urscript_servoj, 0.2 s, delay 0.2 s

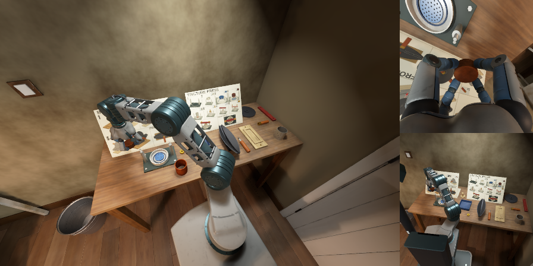R joints 16 -59 32 74 7 62 -33, 607 282 155, 18 9 -98, 34 93 15, 49, tips 0 -35 157, 35 0 157, 0 33 158, -34 0 157. Torso joints 542. Base. Camera 13 129 715, 63 -30 -72, -42 -91 0
servoj([0.2829, -1.0327, 0.5666, 1.2854, 0.1211, 1.0854, -0.5676])
rq_move(177)
set_thumb([0.000, -0.035, 0.157])
set_index([0.035, 0.000, 0.157])
set_middle([0.000, 0.033, 0.158])
set_ring([-0.034, 0.000, 0.157])
set_torso([0.542])
set_base([0.000, 0.000, 0.0000])

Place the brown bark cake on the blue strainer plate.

servoj([0.3995, -1.1549, 0.3199, 1.5067, 0.2653, 1.1371, -0.4349])
rq_move(200)
set_thumb([0.000, -0.029, 0.155])
set_index([0.023, 0.000, 0.154])
set_middle([0.000, 0.020, 0.153])
set_ring([-0.022, 0.000, 0.153])
